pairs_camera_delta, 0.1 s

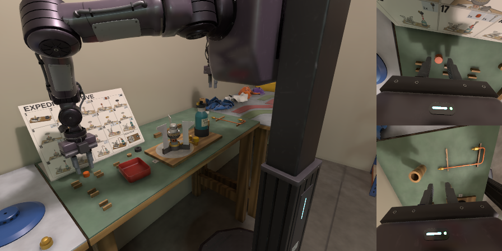R 153 -247 1200, 4 93 36, 71 23 -66, 28. L -390 159 727, 3 93 36, 62 -30 72, 37. Base. Camera 434, -4 -93 -36

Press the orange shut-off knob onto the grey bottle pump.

R: position x=+0 y=+0 z=+0 | L: position x=+1 y=+8 z=+1 rotation rx=+0.0 ry=+0.1 rz=+0.1 | base forward=+0 left=+0 turn_left=+0.0
